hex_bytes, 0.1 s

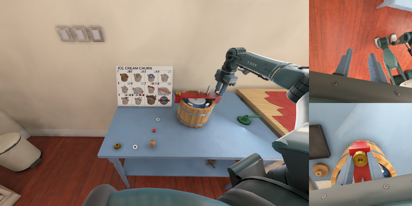R 375 356 539, -1 100 0, 12 0 -99, 28. L -444 232 114, 0 100 0, 100 0 -5, 34. Base. Head -23 39. Camera 563, 0 63 78, 100 0 0

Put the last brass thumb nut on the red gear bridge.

8068008017F8802AC6D51800800800800800800B0D800800800800800
